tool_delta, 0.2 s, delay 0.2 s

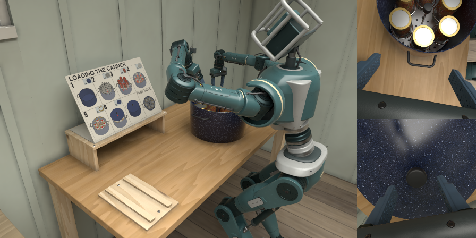R 272 657 1811, 1 100 0, -87 1 -50, 64. L 74 450 1250, 31 89 34, 72 1 -69, 110. Base. Camera 765, 0 45 89, 100 -1 0

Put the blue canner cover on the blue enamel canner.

R497500543 L500500500500500500500 B500500500
